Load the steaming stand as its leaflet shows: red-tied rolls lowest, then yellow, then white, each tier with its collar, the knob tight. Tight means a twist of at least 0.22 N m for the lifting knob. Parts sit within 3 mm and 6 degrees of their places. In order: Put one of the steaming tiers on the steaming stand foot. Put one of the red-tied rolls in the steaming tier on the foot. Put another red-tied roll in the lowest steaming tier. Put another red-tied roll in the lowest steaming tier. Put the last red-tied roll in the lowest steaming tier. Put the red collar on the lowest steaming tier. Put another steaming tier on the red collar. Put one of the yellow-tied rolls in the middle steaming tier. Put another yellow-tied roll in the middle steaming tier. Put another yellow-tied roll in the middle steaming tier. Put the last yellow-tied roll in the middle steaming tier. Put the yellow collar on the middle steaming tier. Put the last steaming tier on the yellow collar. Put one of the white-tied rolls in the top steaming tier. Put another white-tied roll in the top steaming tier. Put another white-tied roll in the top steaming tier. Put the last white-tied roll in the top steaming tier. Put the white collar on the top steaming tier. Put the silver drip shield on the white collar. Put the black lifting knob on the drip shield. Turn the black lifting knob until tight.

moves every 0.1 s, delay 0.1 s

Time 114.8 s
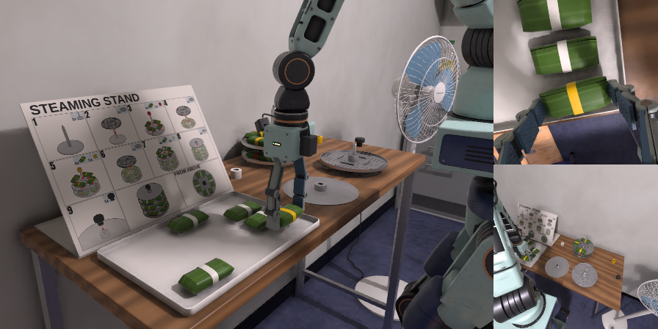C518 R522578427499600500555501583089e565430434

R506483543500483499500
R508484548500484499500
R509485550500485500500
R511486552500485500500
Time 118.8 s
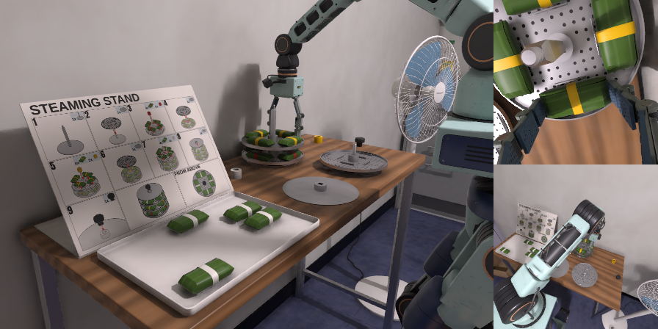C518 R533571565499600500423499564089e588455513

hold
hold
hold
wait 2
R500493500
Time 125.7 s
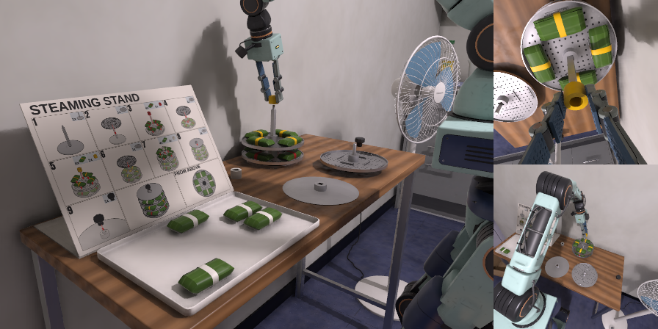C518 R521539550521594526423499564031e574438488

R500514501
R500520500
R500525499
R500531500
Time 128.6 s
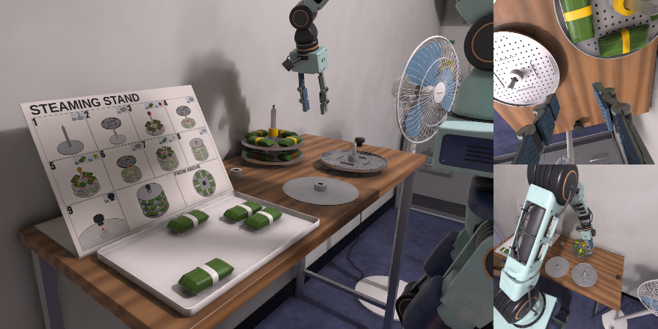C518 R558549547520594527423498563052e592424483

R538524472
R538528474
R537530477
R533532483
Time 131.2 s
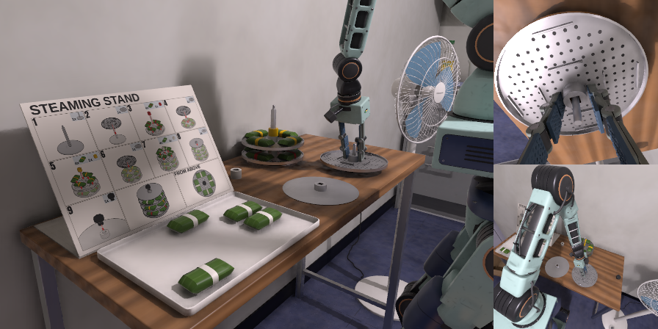C518 R583580532521594526423499564032e581432486

hold
hold
hold
R500491500
R500481500
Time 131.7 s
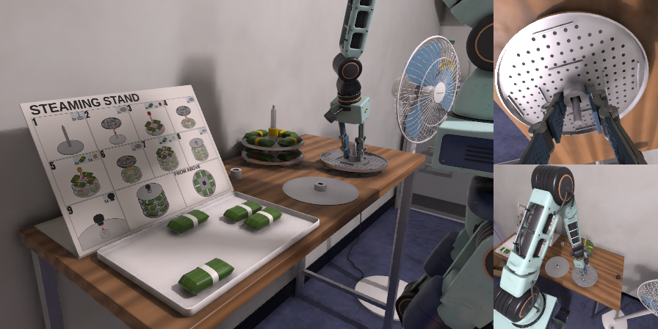C518 R583580532521594526423500563031e582431485

R500468500
R500458500
R500451499
R497447500
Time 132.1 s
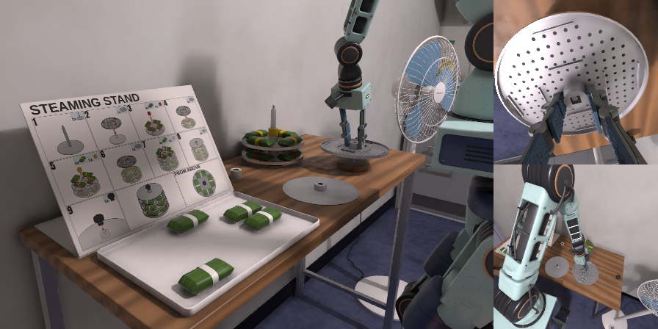C518 R583565532521594527423499563031e596420479

R487449504
R475453508
R463462511
R455470513
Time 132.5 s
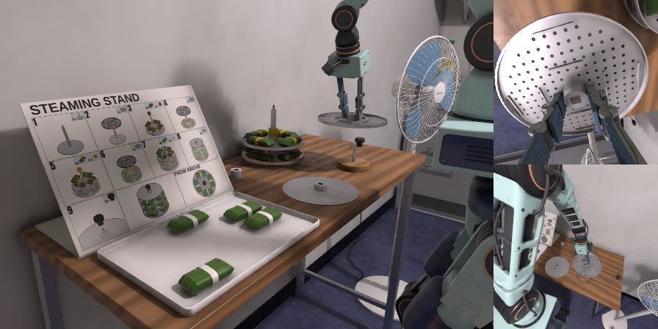C518 R576544535521594527423499564031e603415471

R450477515
R448483516
R448489516
R448492515501499501500
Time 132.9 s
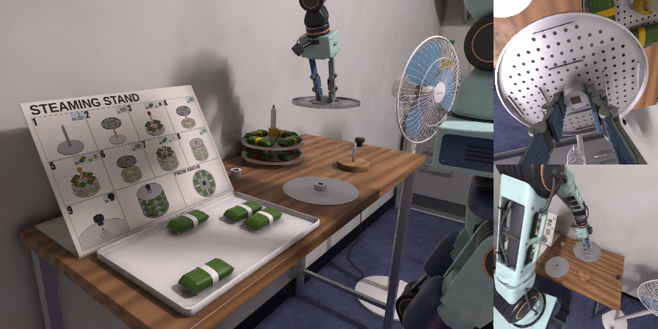C518 R554534541522594526423500564031e594420477

R446494516
R447497516
R450502515
R458506512
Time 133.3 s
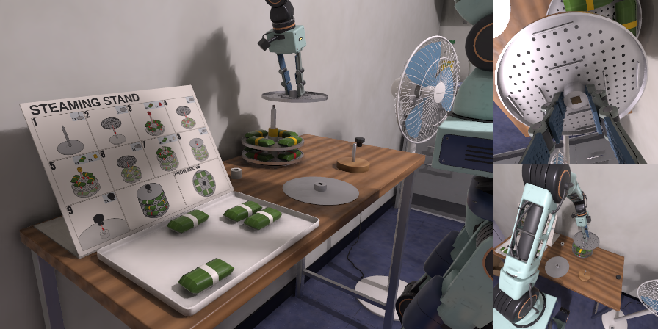C518 R531533547521594526423500563031e580431485

R473509508
R488511504
R497507501
hold
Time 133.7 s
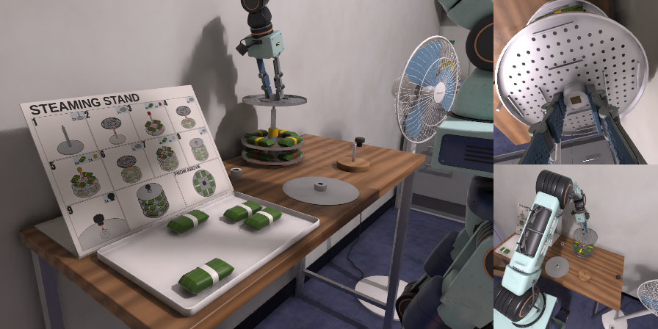C518 R521537550521594527423499563031e575437488

hold
hold
hold
hold
R500503501
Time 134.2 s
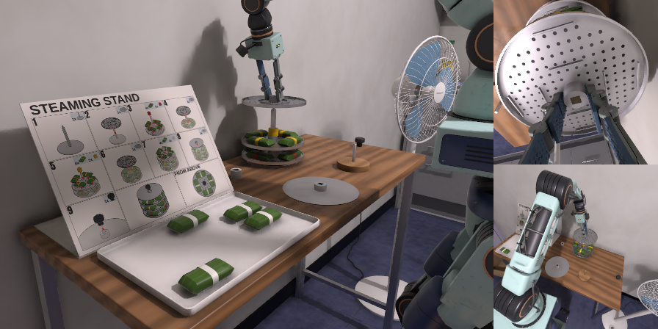C518 R521537550521594527422499563031e575437487

R500508501
R500512501
R500514500
R501519499
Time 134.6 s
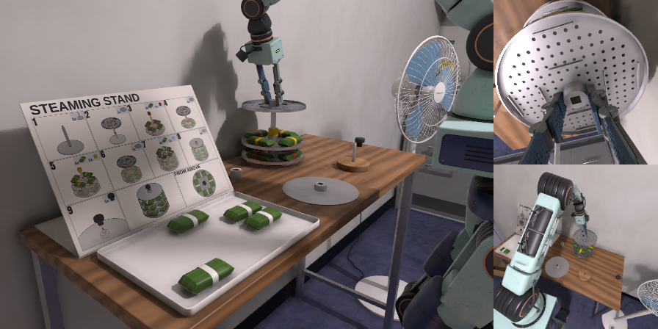C518 R521542551521594527423499563031e574439489

R501525500
R501529501
R500528501
R500521500
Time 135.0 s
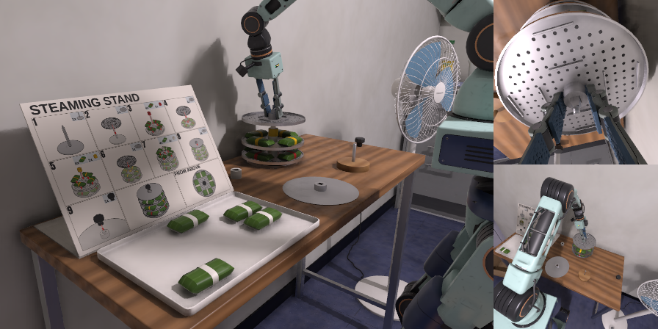C518 R521554550521594527423499563031e571444491

R500512500
R500505500
R500503500500500500515
hold
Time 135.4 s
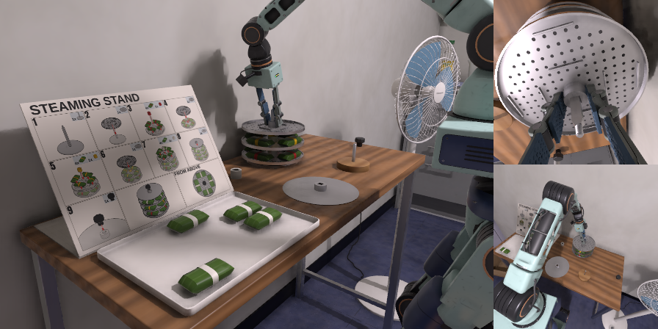C518 R521558550521594527423499563031e570445491

hold
hold
R500501500
hold
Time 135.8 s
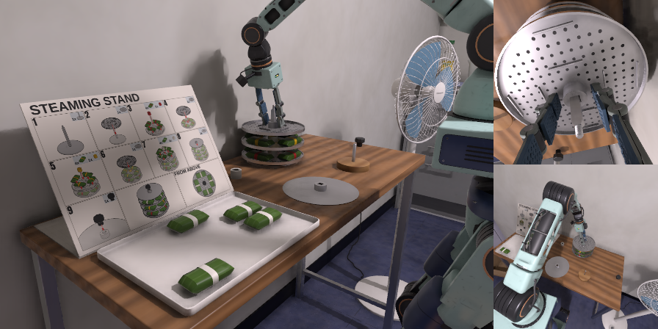C518 R521558551521594527423499563046e570445491

hold
hold
R500493500
R500485499
R499475496499496501500
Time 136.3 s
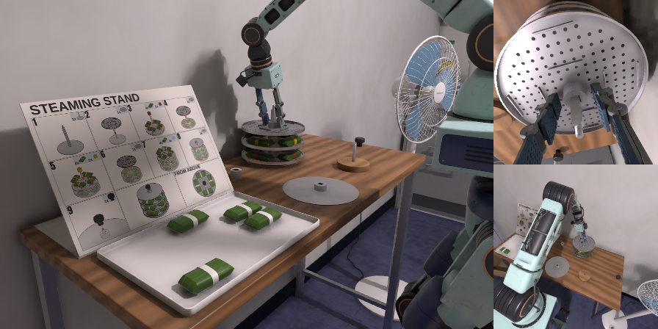C518 R521556551521594527423499563046e570444491

R496468492498491501500
R492469483497487501500
R487474472497484502540
R485484464497483502540
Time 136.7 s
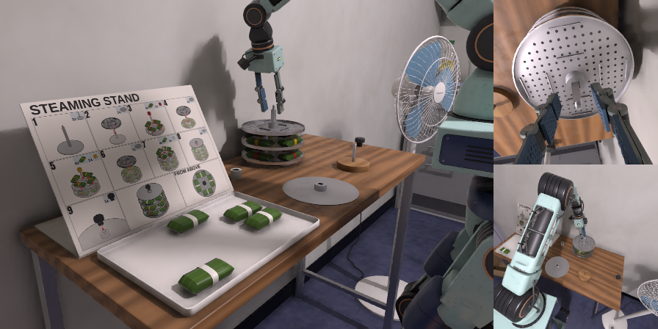C518 R519544545515595527414499551046e577435486

R483491458496482501540
R483500454495482501540
R484505452495483501530
R485509451496483501500
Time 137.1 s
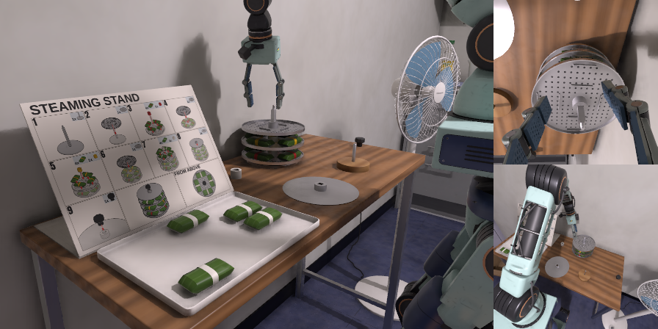C518 R512540529506597525404499529083e579430482

R485511451496484501500
R487514450496484500500
R489516451496485500500
R489517451496485500500
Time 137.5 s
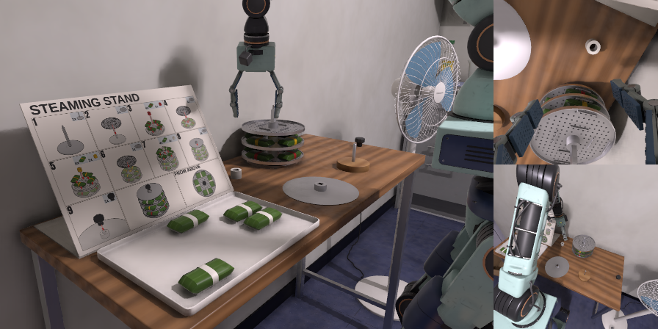C518 R506545507500598521400499504099e578428477

R490518452496485500500
R492520452496485499500
R492521451495485499500
R494522452496484499500
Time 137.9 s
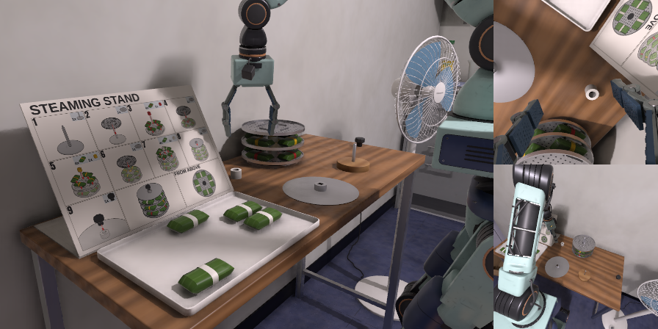C518 R502554483497599514402500479099e573431473

R495522453496484499500
R496522453496484499500
R497524453496484499500
R498525454496484498500
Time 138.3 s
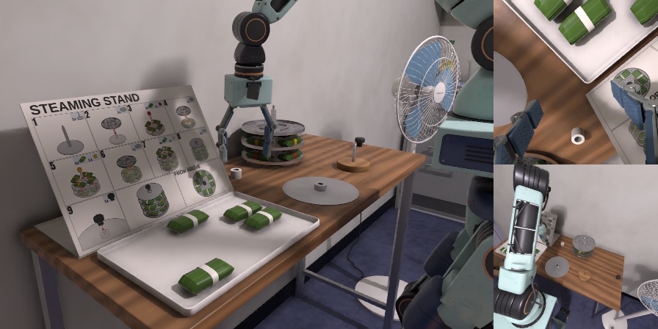C518 R500564462496600508410499456099e565436470

R499523458496483498500
R500521464496483498500
R501518473496485498500
R501514484497488499500
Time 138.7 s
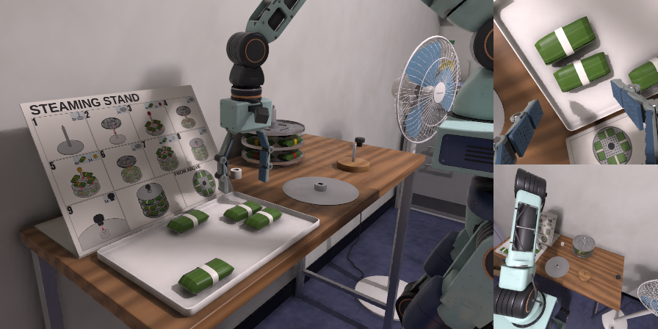C518 R500573446498600502422500437099e560441469

R501511493498492499500
hold
hold
hold
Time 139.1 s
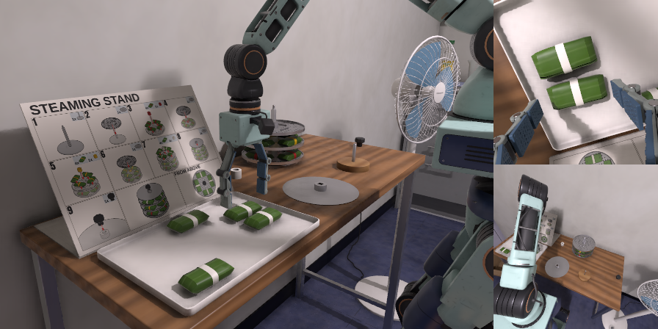C518 R500578442499600499431499428099e557445470

R500500500
R500501500
R499506499
R499512499
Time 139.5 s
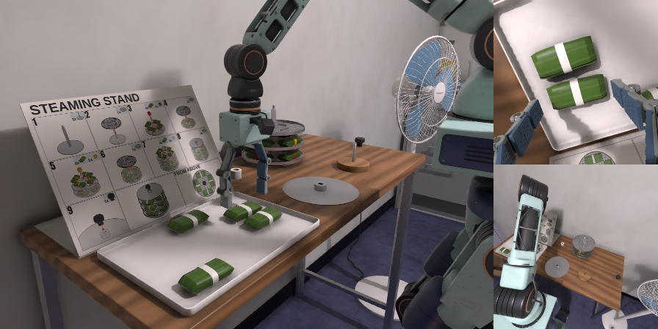C518 R500578442499600499430499428099e556446470

R499517500
R500517501
R501513501
R500506499
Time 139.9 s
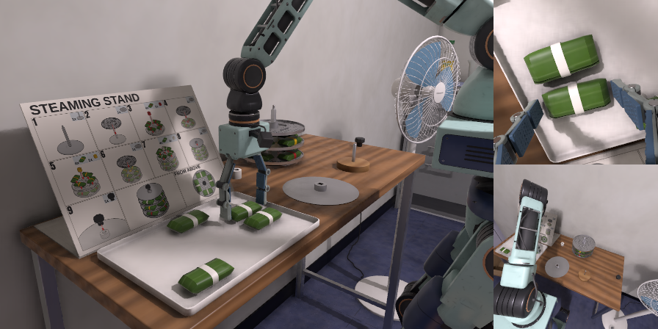C518 R500585442500600499430499428099e554449469

R500502499
R500501500
R500500501500500500486
R500500500
hold
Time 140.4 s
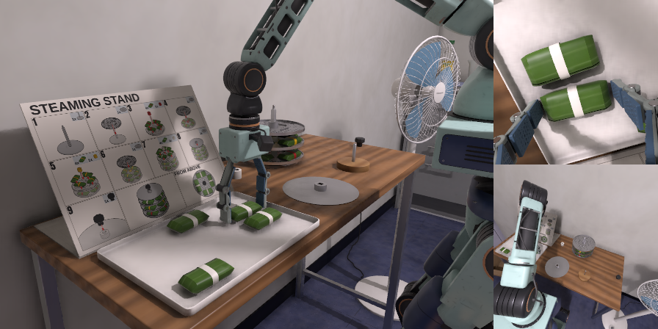C518 R500586442499600499430499428099e553450469

hold
hold
hold
R500494500500500500495
R500487501500501500500
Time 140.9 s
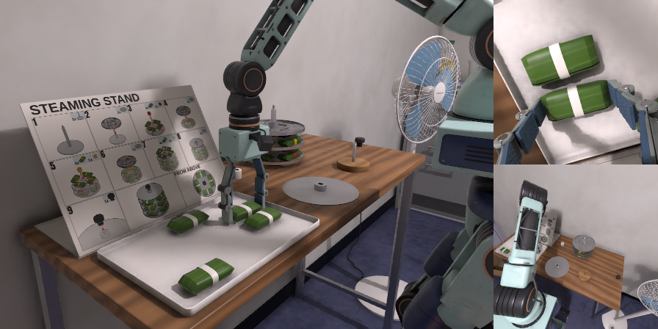C518 R500586442499600499430499428089e553450469

R501482503500504500500
R501481506500509500500
R502481516500513500500
R503481526500517500500
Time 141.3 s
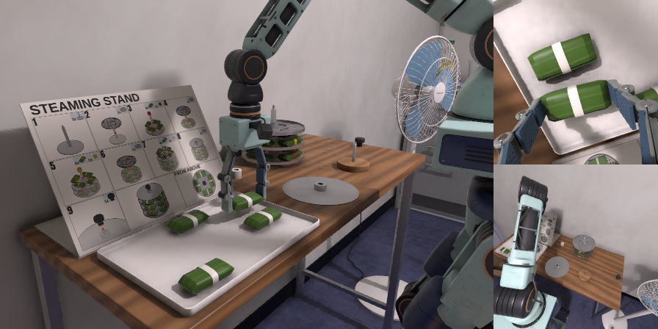C518 R500578444499600499424499435089e558444470

R504481535500518500500
R505481540500518500500
R505482545500519499500
R506483548500519499500
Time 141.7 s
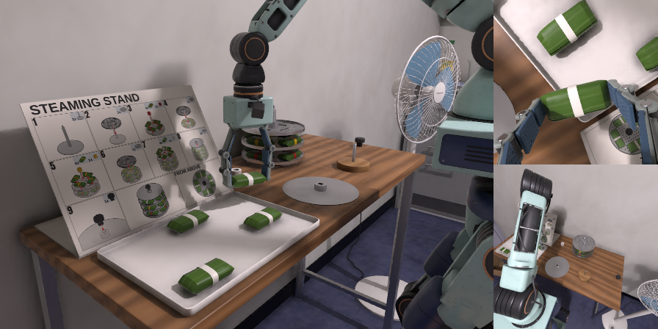C518 R501571457498600499411498454089e564439474

R506484549500518500500
R506484551501518500500
R506484552501519500500
R506486552500519500500
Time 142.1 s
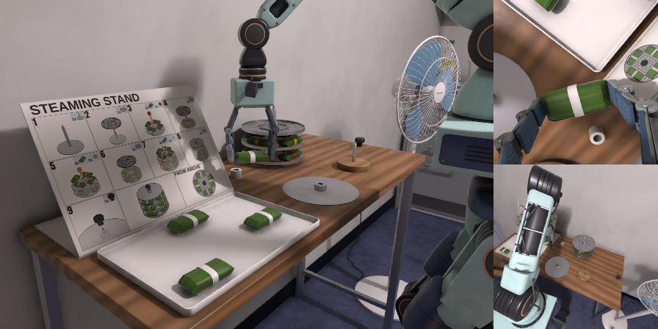C518 R504563479499600500402499481089e571436481

R507487553500518500500
R506487552500518500500
R506488552500519500500
R506489550501519500500
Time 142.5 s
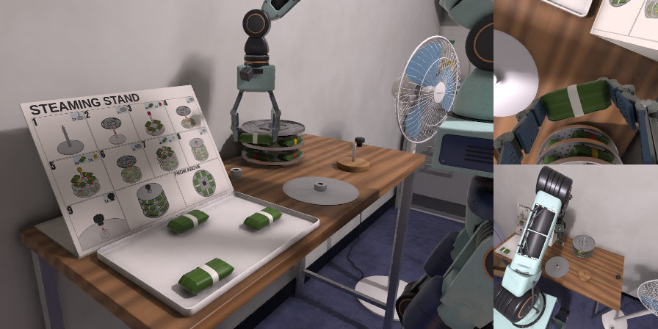C518 R507557504499600499401499513089e578436489

R506490549501519500500
R505491545500518500500
R505493542500518500500
R505496537501518500500
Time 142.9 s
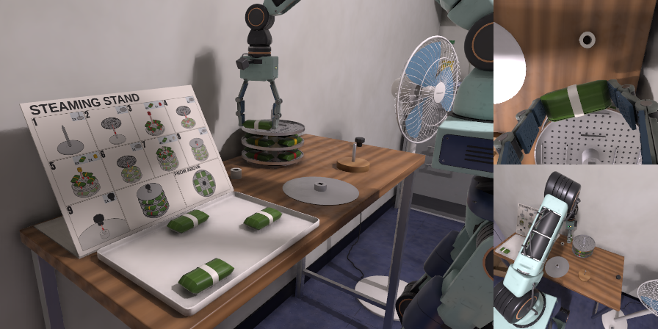C518 R509553523499600500407499537089e580438493

R504499530501518500500
R502501522501516500500
R501505512500511500500
R500508504500505500500
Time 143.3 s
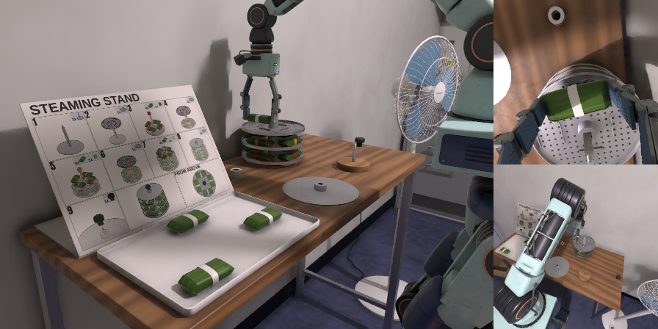C518 R511552537499600500421499562089e579442497

R500505501
R500502499
hold
hold
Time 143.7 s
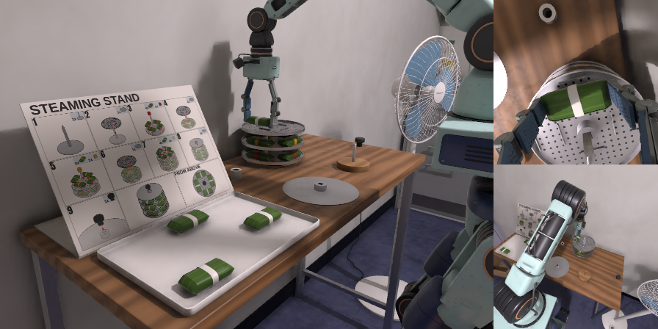C518 R511554537499600500423499563089e578443498

R500505500
R500509501500501500500
R500511501
R500509500
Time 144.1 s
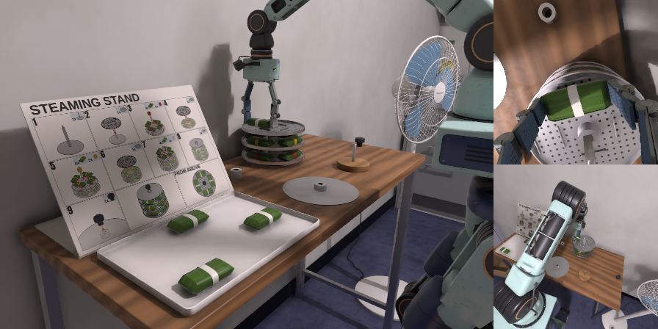C518 R511556538499600500423499564089e578444498

R501506500
R500503500500500500514
R500501500500500500507
hold
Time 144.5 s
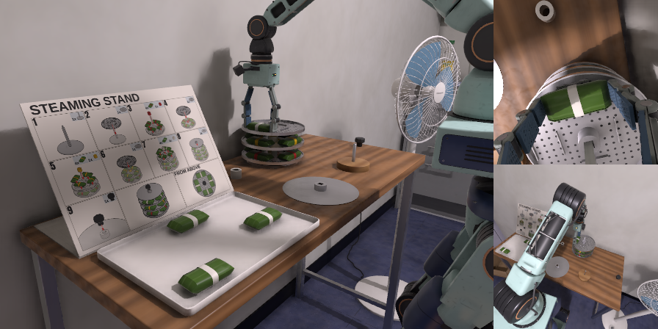C518 R511559538499600500423499564093e577445499

hold
hold
hold
R500494500
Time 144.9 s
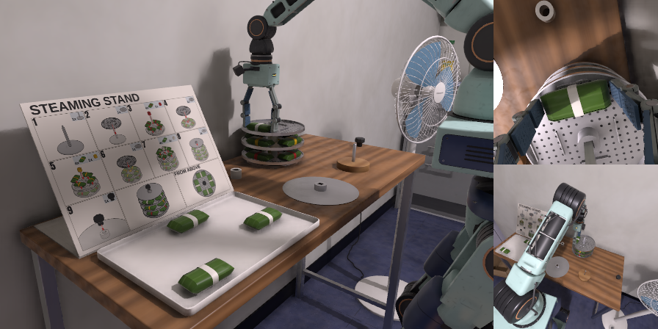C518 R511559538499600500423499564096e577445499

R500487500
R500484498500504500500
R499485493499508500500
R497490481499513501500
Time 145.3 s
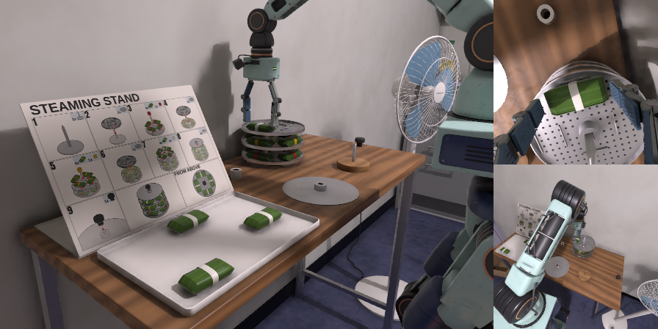C518 R511553536499600500427499568096e578442497

R496494471499516502503
R494499462499517502500
R491502456499518501500
R488505451498518501500
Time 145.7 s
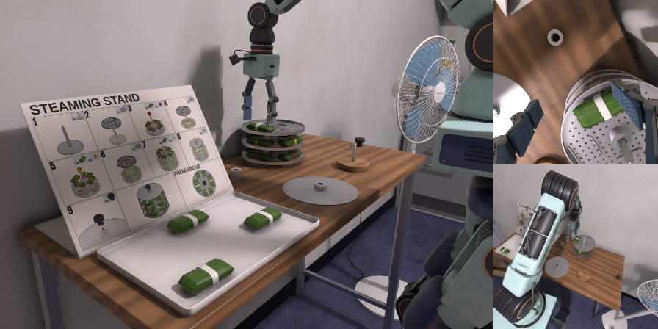C518 R509552523496600499444498583099e578437491

R487506449499518502500
R487508449499517502500
R485508448499516502500
R484510449499516502500
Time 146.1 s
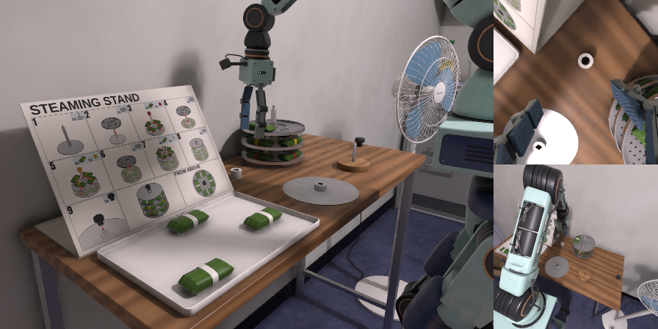C518 R502556499493600499471499596099e574432477

R483510449499516502500
R482511451499516502500
R481511450499516502500
R481512452500516501500
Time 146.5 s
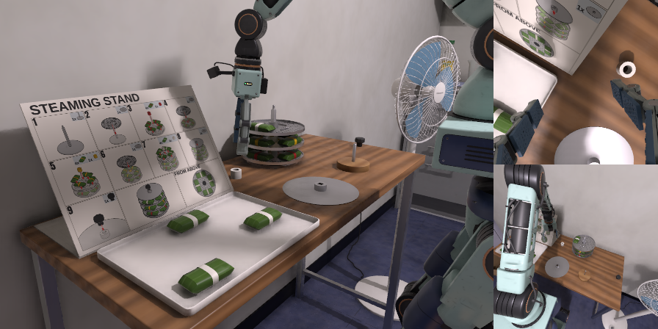C518 R495560477489599500495500600099e567432465

R480512452500516502500
R478513452500516502500
R477513452500516502500
R477514454500516502500
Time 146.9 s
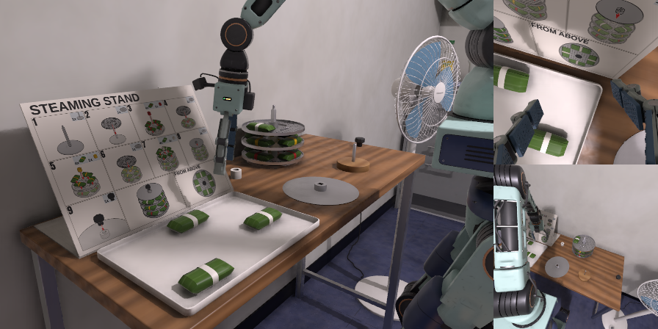C518 R487565458488599502516500599099e561435455

R476514456501517503500
R476514458501518503500
R477514461501518503500
R480513468501517502500
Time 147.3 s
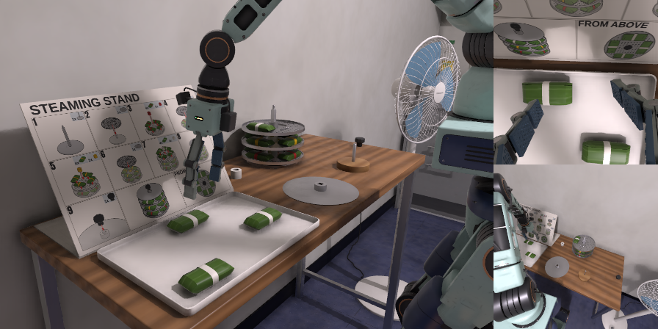C518 R475572437486599507544500590099e552446434

R484512475501516502500
R490510486501512502500
R496508494500508502500
R498504498
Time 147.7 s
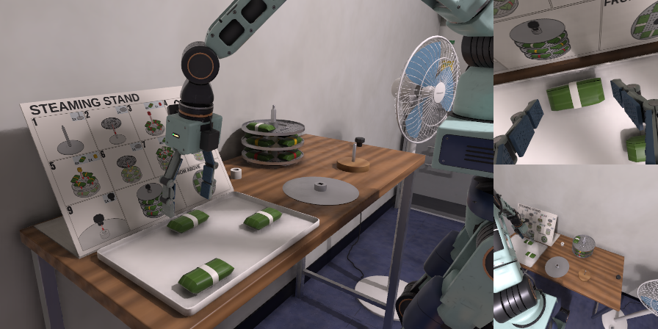C518 R471577430486598510561500580099e549452426

hold
R500500501
hold
hold
